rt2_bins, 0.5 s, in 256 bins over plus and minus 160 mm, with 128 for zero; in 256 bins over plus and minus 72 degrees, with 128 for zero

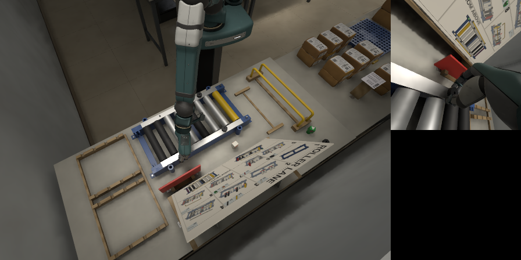R 572 -313 83, -9 -24 -97, 98 -20 -4, 18, tips 16 27 126, 18 62 124, 4 59 121. Base. Camera 871 -325 902, -43 11 -90, 31 95 -3

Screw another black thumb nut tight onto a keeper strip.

0 128 127 127 153 122 90 250 128 128 128 128 128 128 128 128 128 128 128 128
